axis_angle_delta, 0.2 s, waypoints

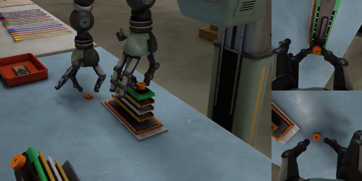R 496 -115 40, 1 1 -100, 81 -59 0, 39, tips 0 -30 145, 23 101 131, 0 27 146, -23 102 129. L 428 129 139, 1 0 -100, -99 -12 -1, 19, tips 0 20 144, 23 -78 145, 0 -17 146, -23 -79 144. Base. Camera 813 776 488, -44 -78 -45, -87 50 -1

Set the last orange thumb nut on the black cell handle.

right position: 0.0 0.0 0.0; gripper: 3.9; thumb: 0.0 0.0 0.0; index: 0.0 0.2 -0.2; middle: 0.0 0.0 0.0; ring: 0.0 0.0 0.1
left position: 0.0 0.0 0.0; rotation: -0.01 0.05 -1.00 2.2; gripper: 0.4; thumb: 0.0 -1.4 -0.5; index: 0.0 0.0 0.0; middle: 0.0 2.3 -1.0; ring: 0.0 0.2 0.1
base: 0.0 0.0 0.0
